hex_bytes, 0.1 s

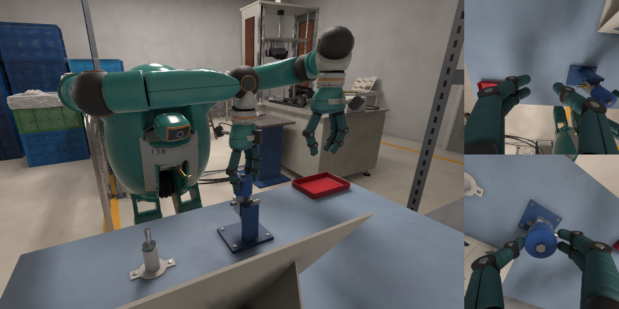R 25 263 559, 0 100 0, 51 0 86, 50, tips 0 -34 145, 12 33 146, -12 33 147. L 222 187 580, 0 100 0, -89 0 -45, 36, tips 0 27 146, 12 -26 147, -12 -26 147. Base. Camera 424, 0 33 94, 100 1 0

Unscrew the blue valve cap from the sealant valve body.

8008008008017FFA219A3800800800800800800800800800800800800800800800B66800800800800800800800800800800800800
